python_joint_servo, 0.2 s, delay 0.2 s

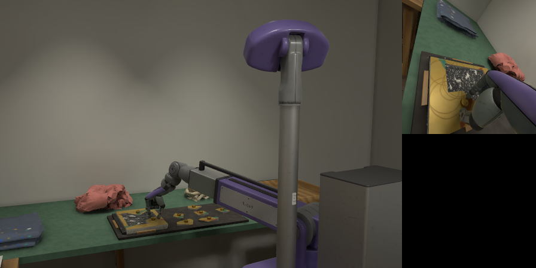R joints -16 98 128 17 -65 -28, 700 252 53, -1 -1 -100, 74 67 -1, 9, tips 15 28 122, 15 69 123, 6 34 81, -9 30 74, -17 31 65. Torso joints 495. Base. Camera -836 872 601, 87 -48 -12, -48 -88 0
arm.servo_j([-0.280, 1.703, 0.128, 0.291, -1.137, -0.495])
arm.gripper.move(0.009)
arm.move_thumb(0.015, 0.028, 0.122)
arm.move_index(0.015, 0.069, 0.123)
arm.move_middle(0.006, 0.034, 0.081)
arm.move_ring(-0.009, 0.030, 0.074)
arm.move_little(-0.017, 0.031, 0.065)
torso.move(0.495)
base.move(0.000, 0.000, 0.000)

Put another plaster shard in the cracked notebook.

arm.servo_j([-0.214, 1.736, 0.112, 0.342, -1.202, -0.591])
arm.gripper.move(0.008)
arm.move_thumb(0.015, 0.029, 0.122)
arm.move_index(0.014, 0.067, 0.123)
arm.move_middle(0.006, 0.036, 0.086)
arm.move_ring(-0.009, 0.031, 0.078)
arm.move_little(-0.018, 0.032, 0.070)
